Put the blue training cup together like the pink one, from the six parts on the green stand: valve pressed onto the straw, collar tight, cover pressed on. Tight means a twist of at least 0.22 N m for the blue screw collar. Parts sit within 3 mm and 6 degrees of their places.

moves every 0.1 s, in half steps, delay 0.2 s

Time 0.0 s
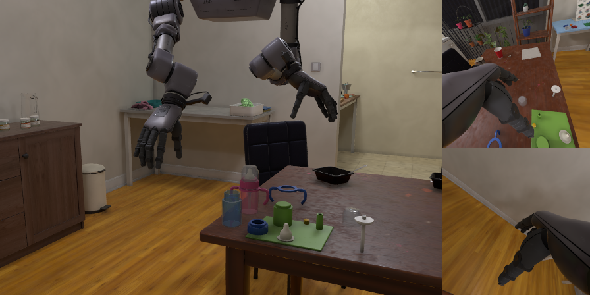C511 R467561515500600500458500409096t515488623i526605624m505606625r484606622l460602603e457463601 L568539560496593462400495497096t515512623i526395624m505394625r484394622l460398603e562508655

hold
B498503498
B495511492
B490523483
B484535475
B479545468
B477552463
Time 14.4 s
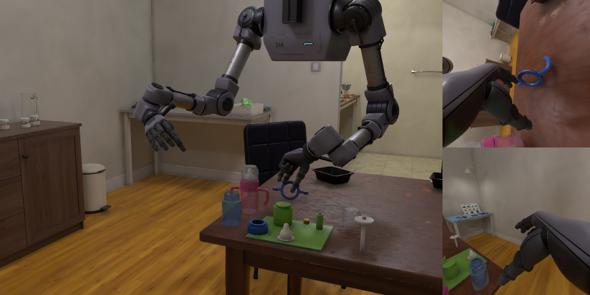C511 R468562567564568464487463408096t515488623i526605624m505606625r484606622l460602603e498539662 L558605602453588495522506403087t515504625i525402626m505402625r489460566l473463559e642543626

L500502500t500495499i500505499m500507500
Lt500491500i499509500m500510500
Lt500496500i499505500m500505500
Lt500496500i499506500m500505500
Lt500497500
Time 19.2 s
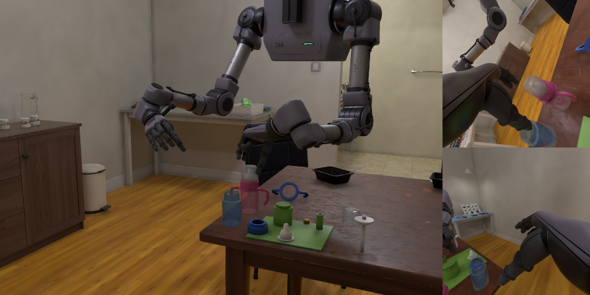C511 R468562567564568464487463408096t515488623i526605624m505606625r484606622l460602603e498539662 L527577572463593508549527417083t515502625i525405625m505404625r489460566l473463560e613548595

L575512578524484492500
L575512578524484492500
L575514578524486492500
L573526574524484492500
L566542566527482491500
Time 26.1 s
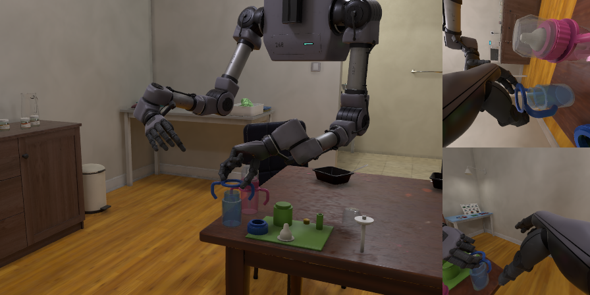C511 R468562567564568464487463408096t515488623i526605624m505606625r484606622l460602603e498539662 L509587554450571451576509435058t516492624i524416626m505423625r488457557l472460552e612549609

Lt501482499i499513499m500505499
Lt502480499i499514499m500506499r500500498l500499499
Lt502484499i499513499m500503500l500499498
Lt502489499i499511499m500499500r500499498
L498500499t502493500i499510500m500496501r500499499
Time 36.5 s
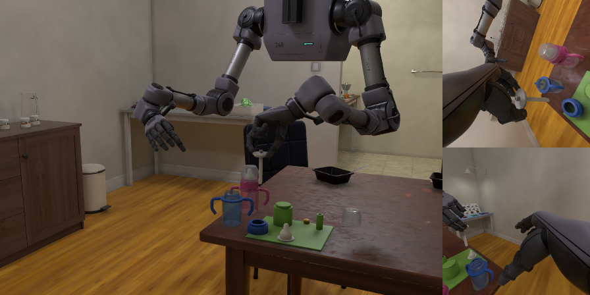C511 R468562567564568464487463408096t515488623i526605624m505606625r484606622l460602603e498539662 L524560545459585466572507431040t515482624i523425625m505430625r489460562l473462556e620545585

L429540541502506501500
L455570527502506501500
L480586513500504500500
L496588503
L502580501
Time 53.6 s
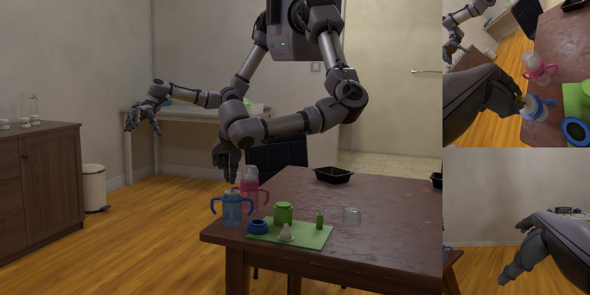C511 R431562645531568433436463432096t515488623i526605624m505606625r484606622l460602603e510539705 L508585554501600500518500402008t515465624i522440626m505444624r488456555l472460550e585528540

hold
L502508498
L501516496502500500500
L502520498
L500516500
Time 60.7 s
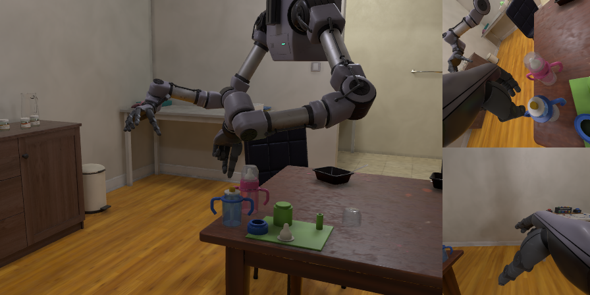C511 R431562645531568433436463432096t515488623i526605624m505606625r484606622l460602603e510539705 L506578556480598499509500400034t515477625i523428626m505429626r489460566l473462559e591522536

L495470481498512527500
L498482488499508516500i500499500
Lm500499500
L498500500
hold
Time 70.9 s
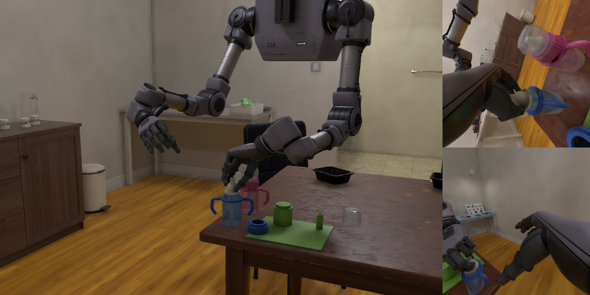C511 R466562561566568467492463408096t515488623i526605624m505606625r484606622l460602603e490539657 L509590554456587477562510422025t515474624i522431625m505435624r488458557l472460552e601548596

L500498500500498500500i500499500
Lt500501500i500499500m500498500
Lt500501500i500498500m500498500
Lt500505500i500495500m500494500
Lt500507500i501494500m500492501r500501504l500501503
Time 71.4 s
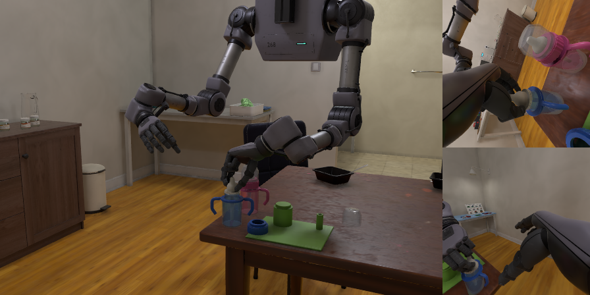C511 R466562561566568467492463408096t515488623i526605624m505606625r484606622l460602603e490539657 L509590554457587476564510424029t515475624i523429626m505433624r488458557l472460552e601548597

Lm500493501r500501505l500502505
Lr500502506l501502506
L500496500500498500500m500498500r500501505
L500476500504492498500
L501456498507484495500m500499500l500500501
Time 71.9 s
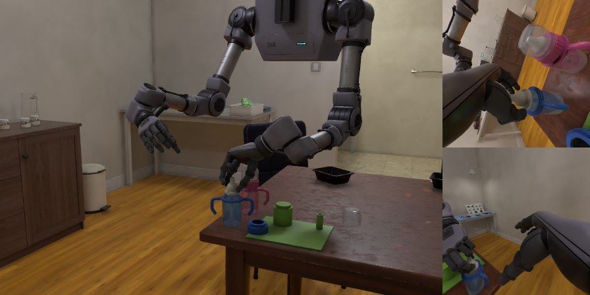C511 R466562561566568467492463408096t515488623i526605624m505606625r484606622l460602603e490539657 L509589554457587475565510424043t515482624i523423626m505424625r489460565l473463558e601548597

L503444495512476495500l500500501
L507446492514470492500t500502500i500499499m500498500
L512456486515468490500t500506500i500495499m500495500
L515470481517466491500t500509500i501492500m500492500
L521488475517466491500t500511500i501490500m500490500
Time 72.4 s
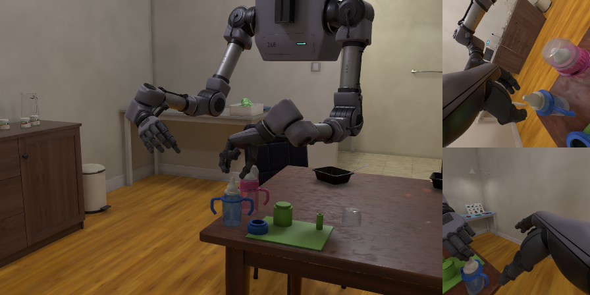C511 R466562561566568467492463407096t515488623i526605624m505606625r484606622l460602603e490539657 L511577552468592476580513441047t515484624i523422625m505422625r489460566l473463559e603548597

L527502472514466492500t500511500i501490500m500489500
L532518468514468492500
L536532465517468491500
L533542466517468491500
L529550468515466490500
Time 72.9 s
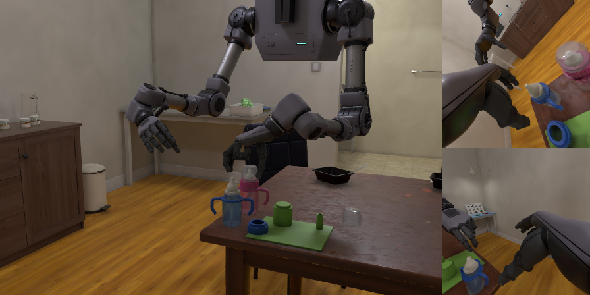C511 R466562561566568467492463408096t515488623i526605624m505606625r484606622l460602603e490539657 L519579545482597483595512470074t515498624i525409625m505409625r489460566l473463559e609547592

L526558474515466490500
L522560478514466492500
L514564483514468492500
L510568487514468492500
L504562493511472493500
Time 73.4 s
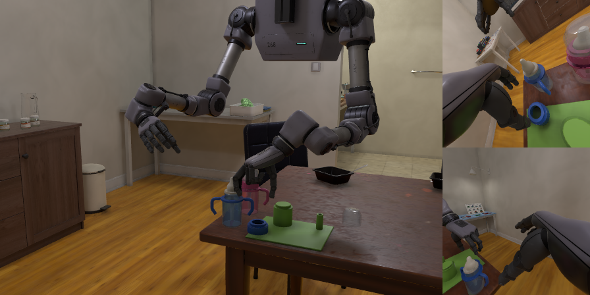C511 R466562561566568467492463408096t515488623i526605624m505606625r484606622l460602603e490539657 L526594538494600494600506502074t515498624i525409625m505408625r489460566l473463559e612547591

L502552497508478493500
L501530498505488496500
hold
L500500500
hold
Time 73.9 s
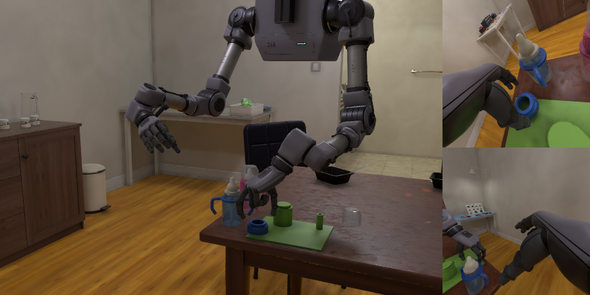C511 R466562561566568467492463408096t515488623i526605624m505606625r484606622l460602603e490539657 L527605537500600500598500518074t515498624i525409625m505408625r489460566l473463559e610547591

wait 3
L500518500
L499536502501498498500
L499542502
L500538500t500497500i500504500m500502500
L501524498t500493500i499507500m500505500
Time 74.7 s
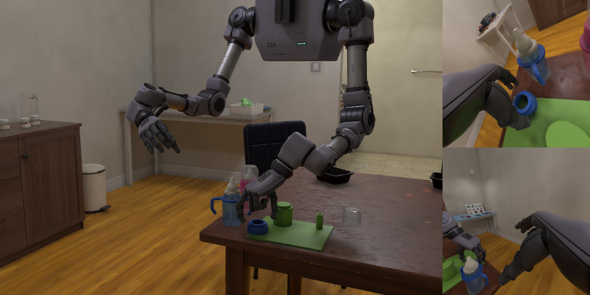C511 R466562561566568467492463407096t515488623i526605624m505606625r484606622l460602603e490539657 L527610538500600501598500518074t515498624i525409625m505408625r489460566l473463559e609547591

L500512500t500490500i499510500m500509500
Lt500489500i499511500m500510500
Lt500489500i499511500m500511500
Lt500489500i499511500m500511500
Lt501495500i500502500m500502500
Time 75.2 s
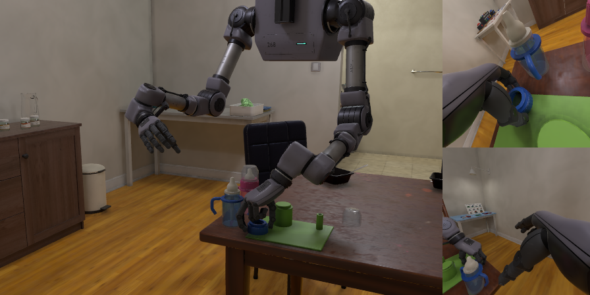C511 R466562561566568467492463408096t515488623i526605624m505606625r484606622l460602603e490539657 L527614538500600500598500519053t514488624i523421625m505419625r489460566l473463559e608547591

Lt502480497i499507499m500506498r500500498l500500498
Lt503465492i499514497m500512496r500500497
Lt504462490i499518497m500516495l500500497
Lt504462490i498521496m500519495r500500497
R503504499501500498500t500502501i500499501m500498500r500498500l500499501 L501496498m500520495r500500497l500500498
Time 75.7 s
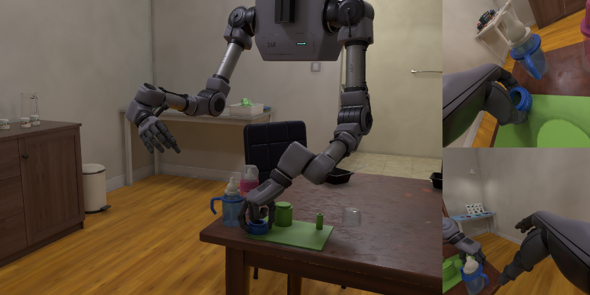C511 R466562561566568467492463407096t515488623i526605624m505606625r484606622l460602603e490539657 L527614538500600500598500519050t514486624i523421625m505420625r489460563l473463558e608547591

R513522498505502491500t500505501i500495501m500495500r500495500l501496502 L500480500500502500500t504462489l500500498
R524542498510502483500t500508501i499492501m500492500r501492500l501494503 L500460500500504500500r500499497l500500498
R536564497515504474500t500507501i499492500m500495500r500495500l502493503 L499436502500510500500
R543576497518506469500t500506500m500495500r500495500 L494420506500516500500r500499497l500499498
R546582496519506467500t500502500i500500498m500499500l500500501 L487408511500520500500
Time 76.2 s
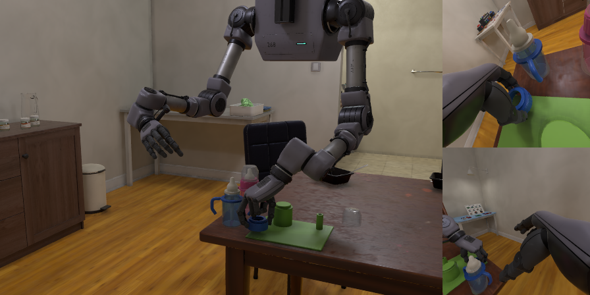C511 R469568561571563470488468406089t515495624i525596627m505600625r484600622l461597606e492539655 L527609538500600500599500516049t514486624i523422625m505421625r488459559l473463554e609547591

R546580496519504467500t500513501i500502500m500495500r500496500l500500501 L480406519500520500500
R543580497519504467500t500501500i500500499m500499500r500499500 L472406525500520500500r500499499l500499498
R545580498519506467500t500504500i500497500m500499500r500498500 L462406534502522501500
R536564497517506475500t500495499i500499499m500499500r500499500 L460414539503522499500
R528550500513504482500 L456420542501522498500
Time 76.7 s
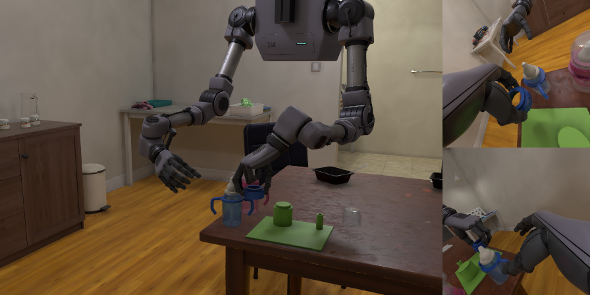C511 R482589560587543475477490403077t515503625i525594626m505596625r485595622l462594607e493537648 L522585542500600499600500499049t514486624i523422625m505421625r488458556l473461552e606547590

R514528499i500501500 L452438544500526500500
R504510500501500498500 L454466541502528501500
R500502500 L466514531502528501500
L480554519503526499500
L492564509500518500500
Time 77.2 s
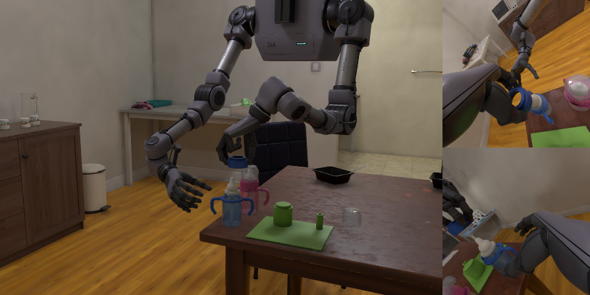C511 R487597560591534476474499403080t515500624i525594625m505595625r485594622l462594607e490532643 L511570553500600499597500477049t514486624i523422625m505421625r488458556l472461551e592546592

L498550503500508500500
L500528500500502500500
L500510500
hold
hold
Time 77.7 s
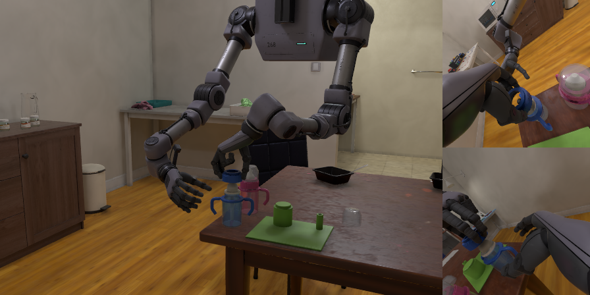C511 R487597560591534476474499403080t515500624i525594625m505595625r485594622l462594607e490532643 L509582555500600500594500466049t514486624i523422625m505421625r488458556l472461551e591546593

L500500500
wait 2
L503512502493500508500t506462489m500519494r500499499l500499500
L506524506486500513500
L508530509482500515500
L505526507485500514500
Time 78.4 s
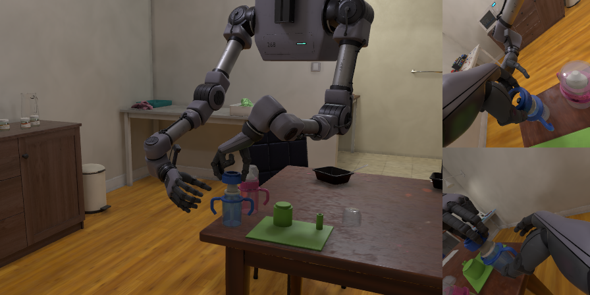C511 R487597559591534476474499403080t515500624i525594625m505595625r485594622l462594607e490532643 L510585555496600495594502466049t515486624i523422625m505421625r488457555l472460551e594547596

L502524504490500510500
L500520500
L498514496t503461489
L494506494
L494504494505500496500
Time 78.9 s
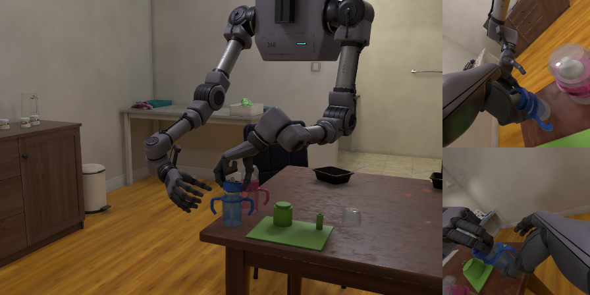C511 R487597560591534476474499403080t515500624i525594625m505595625r485594622l462594607e490532643 L510590555488599487594507466049t516486624i523422625m505421625r488457555l472460551e598548600

L496506495509500492500
L496508495517500487500
L496506495521500482500
L495502497515500486500
hold
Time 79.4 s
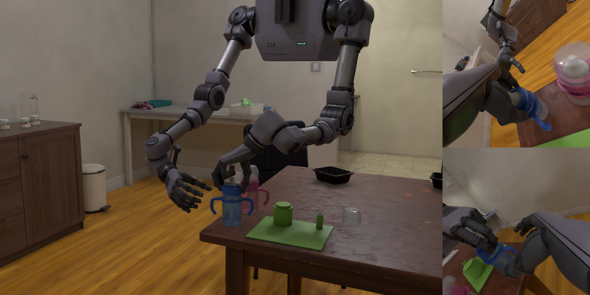C511 R487597560591534476474499403080t515500624i525594625m505595625r485594622l462594607e490532643 L509592555497600498594502466049t515486624i523422625m505421625r488457555l472460551e593546594

L502500504
hold
L504500498
L502500497
L499500497
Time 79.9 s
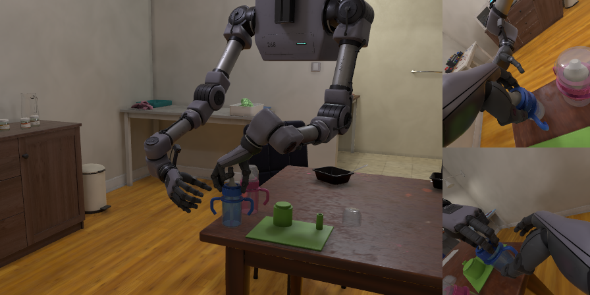C511 R487597560591534476474499403080t515500624i525594625m505595625r485594622l462594607e490532643 L509592555500600500594500466049t515486624i523422625m505421625r488457555l472460551e592546593

hold
L497500501
hold
Lt503462489
hold
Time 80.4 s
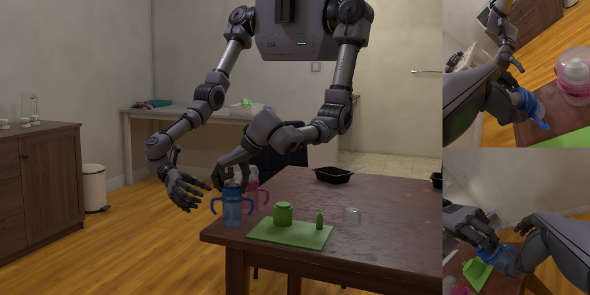C511 R487597560591534476474499403080t515500624i525594625m505595625r485594622l462594607e490532643 L509592555500600500594500466049t515486624i523422625m505421625r488457555l472460551e591546593

R504502500 Lt502470493i499515497m500514496
R524508495 L500502500t501490499i500505499m500505499
R548518488503500499500 L500504500t501500500i500499500m500500501
R567526483 Lt501501500m500499500
R571526480 Li500499500
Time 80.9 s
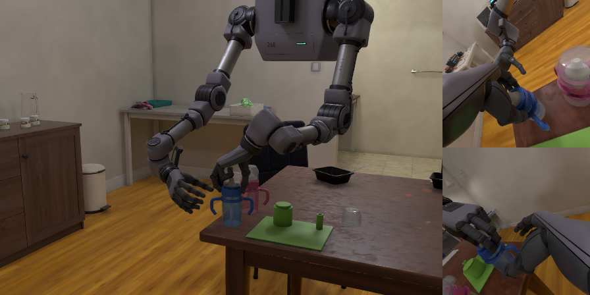C511 R492599558591534476475500403080t515500624i525594625m505595625r485594622l462594607e493534643 L509593555500600500594500466052t514488624i523421625m505420626r488457555l472460551e591546593

R563524483 L500502500t500501500m500499499
R553520488t500503500i500498500m500498500r500498500l502492502 L502502501502498501500t500502500i500497500m500498500
R534512492t500506500i499495500m500495500r500495500l502488502 L500502500502484501500t500507500i501494500m500494500r500501503l500501502
R519508495t500509500i499492500m500492500r501492500l503487502 L500500500500466500500t500507500i501491500m500491500r500503506l501502505
R508504498t500511500i499490500m500490500r501490500l502489500 L499500502500448500500t500507500i501491500m500491500r500502507l501502506
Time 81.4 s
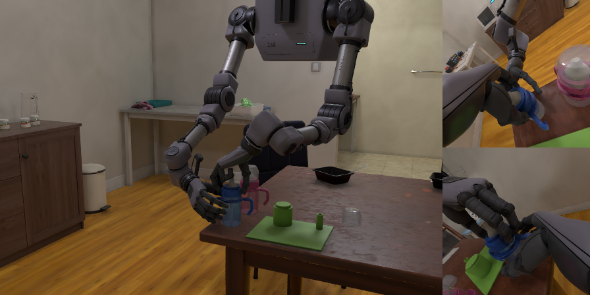C511 R507604554591534476475501403075t515502624i525592625m505593625r485592622l464586609e500534639 L509593554500600501595500470059t515491624i524417625m505417625r488457556l472460551e592546594

Rt500511500i499489500m500489500r501489500l502490500 L500500500500438500500t500503500i500495500m500495500r500502506l500501505
Rt500511500i499489500m500489500r501489500l502490500 L502500501500444500500i500499500m500499500r500500505l500500504
Rt500498500m500499500r501489500l502490500 L500498500498458499500m500501500r500500503l500500502
Rt500510499i500497499m500499499r500499500l499505500 L498498499498478499500r500500502
Rt501524497i500494499m500498499r500499500
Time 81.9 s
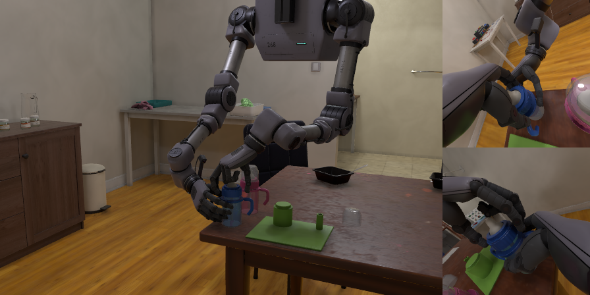C511 R508605554591534476474501403056t515510624i523579626m505581626r486578622l467569609e500534639 L509593554500600501599500516073t515497624i524410625m505409625r489460565l473462559e596548604

Rt502534494i499490499m500494499r500499499
Rt502530494i499487499m500493499
Rt502530493i499483497m500489498l500499500
Rl500498500
hold
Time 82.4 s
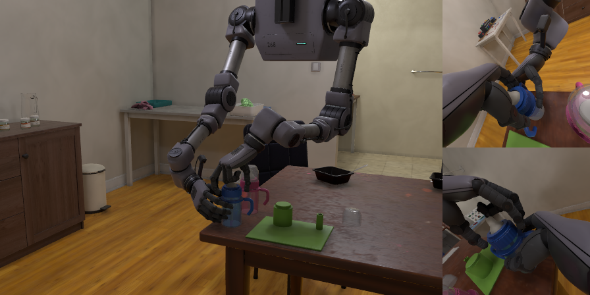C511 R508605554591534476474501403053t516514624i524581625m505582625r486581622l466577609e500534639 L509593555500600501598500519073t515497624i524410625m505409625r489460566l473462559e596548605

Ri499484498
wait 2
L498500499500498500500t500497500i500503500m500503500
L498500496t500498500i500501500m500501500
L498500496499502502500t500493500i500503500m500503500r500500499l500500499
L499502497497510501500t500498500r500500501l500500501
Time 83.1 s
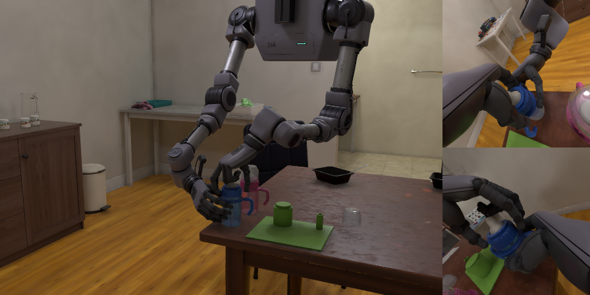C511 R508605554591534476474501403053t515513624i524581625m505582625r486580622l466575609e500534639 L508593554500600501598500519069t515495624i524411625m505411625r489460566l473462559e595548605

L500502500498528499500t500496500i499506500m500506500r500500501
L499500502500548500500t500495500i499508500m500508500
L499500502500570500500t500491500i499510500m500510500
L502500501500586500500t500489500i499510500m500511500r500500499
L500500500502594501500t500502500i500504500
